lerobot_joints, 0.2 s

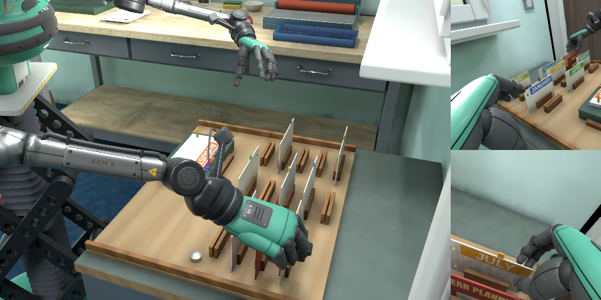R joints 44 74 -61 84 50 -24 63, 568 -465 84, 30 24 -92, 88 -45 17, 14, tips 15 32 125, 24 62 125, 6 61 126, -9 40 66, -21 39 60. L joints 62 39 -67 57 141 -60 -64, 573 128 137, -14 -61 -78, -55 71 -45, 96, tips 15 12 123, 21 -106 124, 4 -106 125, -13 -107 122, -28 -104 102. Torso joints 324. Base. Camera 446 -974 580, 5 86 -52, 100 -6 0
{"right_j1.pos": 44.0, "right_j2.pos": 74.1, "right_j3.pos": -61.0, "right_j4.pos": 84.3, "right_j5.pos": 50.3, "right_j6.pos": -23.6, "right_j7.pos": 62.6, "right_grip.pos": 15, "right_thumb_x.pos": 14.6, "right_thumb_y.pos": 31.9, "right_thumb_z.pos": 124.6, "right_index_x.pos": 23.5, "right_index_y.pos": 61.5, "right_index_z.pos": 125.2, "right_middle_x.pos": 6.3, "right_middle_y.pos": 61.0, "right_middle_z.pos": 125.6, "right_ring_x.pos": -9.5, "right_ring_y.pos": 40.5, "right_ring_z.pos": 65.6, "right_little_x.pos": -20.9, "right_little_y.pos": 38.7, "right_little_z.pos": 59.8, "left_j1.pos": 61.9, "left_j2.pos": 38.9, "left_j3.pos": -67.3, "left_j4.pos": 56.8, "left_j5.pos": 141.3, "left_j6.pos": -59.6, "left_j7.pos": -63.5, "left_grip.pos": 100, "left_thumb_x.pos": 15.1, "left_thumb_y.pos": 12.0, "left_thumb_z.pos": 123.1, "left_index_x.pos": 21.1, "left_index_y.pos": -105.7, "left_index_z.pos": 124.2, "left_middle_x.pos": 4.0, "left_middle_y.pos": -106.2, "left_middle_z.pos": 125.3, "left_ring_x.pos": -12.5, "left_ring_y.pos": -106.9, "left_ring_z.pos": 121.6, "left_little_x.pos": -28.1, "left_little_y.pos": -104.4, "left_little_z.pos": 102.2, "t1.pos": 323.6, "forward.pos": 0.0, "left.pos": 0.0, "turn_left.pos": 0.0}

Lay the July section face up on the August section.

{"right_j1.pos": 44.0, "right_j2.pos": 74.1, "right_j3.pos": -60.9, "right_j4.pos": 84.2, "right_j5.pos": 50.3, "right_j6.pos": -23.6, "right_j7.pos": 62.6, "right_grip.pos": 7, "right_thumb_x.pos": 14.6, "right_thumb_y.pos": 37.8, "right_thumb_z.pos": 124.6, "right_index_x.pos": 23.5, "right_index_y.pos": 57.5, "right_index_z.pos": 125.2, "right_middle_x.pos": 6.3, "right_middle_y.pos": 55.1, "right_middle_z.pos": 125.6, "right_ring_x.pos": -9.6, "right_ring_y.pos": 40.7, "right_ring_z.pos": 65.7, "right_little_x.pos": -20.7, "right_little_y.pos": 38.6, "right_little_z.pos": 59.8, "left_j1.pos": 61.9, "left_j2.pos": 38.8, "left_j3.pos": -67.3, "left_j4.pos": 56.7, "left_j5.pos": 141.3, "left_j6.pos": -59.6, "left_j7.pos": -63.6, "left_grip.pos": 100, "left_thumb_x.pos": 15.1, "left_thumb_y.pos": 12.0, "left_thumb_z.pos": 123.1, "left_index_x.pos": 21.1, "left_index_y.pos": -105.7, "left_index_z.pos": 124.2, "left_middle_x.pos": 4.0, "left_middle_y.pos": -106.2, "left_middle_z.pos": 125.3, "left_ring_x.pos": -12.5, "left_ring_y.pos": -106.9, "left_ring_z.pos": 121.6, "left_little_x.pos": -28.1, "left_little_y.pos": -104.4, "left_little_z.pos": 102.2, "t1.pos": 323.7, "forward.pos": 0.0, "left.pos": 0.0, "turn_left.pos": 0.0}
